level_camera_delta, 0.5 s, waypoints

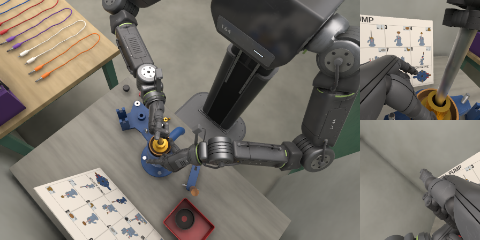R 49 588 197, 82 -2 -58, -58 -1 -82, 0, tips 46 84 66, 19 38 45, 4 38 44, -11 36 40, -24 32 46. L 5 741 198, -54 67 51, 68 -1 73, 61, tips 12 11 103, 12 -89 104, 5 -36 62, -8 -34 56, -18 -33 50. Base. Camera 962, 9 92 38, 100 -9 0

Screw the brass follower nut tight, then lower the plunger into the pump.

R499500501503501502500t500500500i500504501m500504500r500502498l500500498 L481500485500500500492t500498501i500500500m500500500l500500500 B500500500
